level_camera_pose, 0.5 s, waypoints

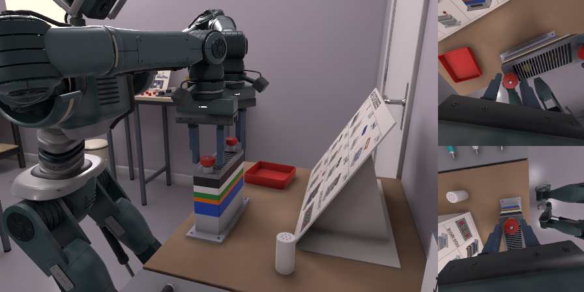R -24 222 635, 0 100 1, -97 0 25, 39. L 25 221 769, 0 100 0, -84 0 -55, 40. Base. Camera 393, 0 30 95, 100 1 0
R494556409500600501403500525039 L506555442500600500416500445040 B500500500

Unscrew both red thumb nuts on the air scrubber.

R494555409500600500403500474020 L506555442500600500454500411018
